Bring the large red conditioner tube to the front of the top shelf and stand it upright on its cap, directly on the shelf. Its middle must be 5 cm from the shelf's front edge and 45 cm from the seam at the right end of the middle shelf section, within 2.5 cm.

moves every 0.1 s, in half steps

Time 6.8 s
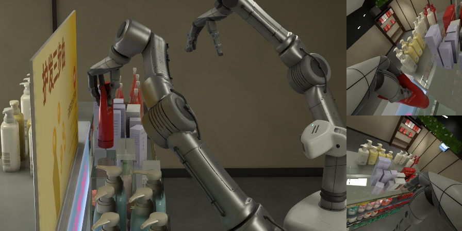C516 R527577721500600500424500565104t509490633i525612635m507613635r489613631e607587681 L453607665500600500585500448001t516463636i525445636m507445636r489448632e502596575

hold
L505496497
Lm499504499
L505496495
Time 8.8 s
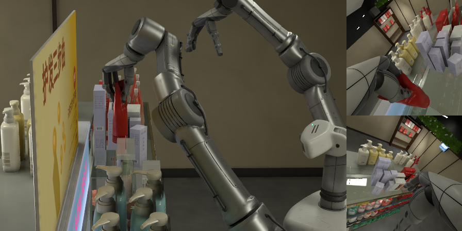C516 R527578721500600500424500565104t509490633i525612635m507613635r489613631e607587682 L464607676500600500585500448000t516462635i525446635m507446636r489448632e508595583

L570514568e538512567
L559534558e521512546
L546556544e502512523
L530574525e485514506
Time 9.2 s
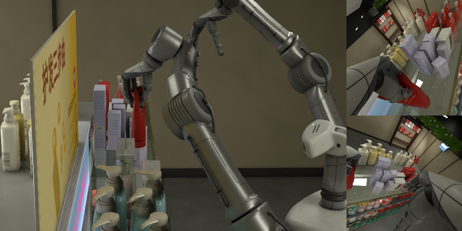C516 R527578721500600500424500565104t509490633i525612635m507613635r489613631e607587682 L476617689499600500585500448000t516462635i525446635m507446636r489448632e513596591

L520582515e476516496
L516586511e474518496
L516586511e476518500
L513576506e477520502
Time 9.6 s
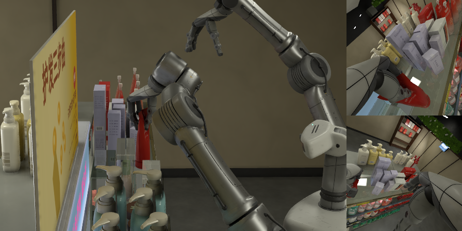C516 R527578721500600500424500565104t509490633i525612635m507613635r489613631e607587682 L479636692499600500585500448000t516462635i525446635m507446636r489448632e508598590

L508562501e481518503
L504546499e485516504
L503530496e489512504
L501522494e491510505
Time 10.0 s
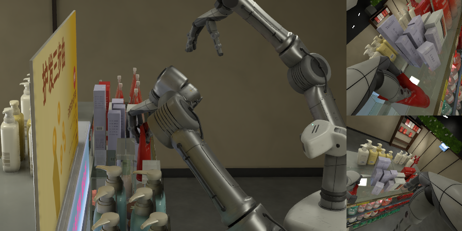C516 R527578721500600500424500565104t509490633i525612635m507613635r489613631e607587681 L480646693500600500585500448000t516462635i525446635m507446636r489448632e505601589

L501518494
L503510496t501491498
hold
hold
hold
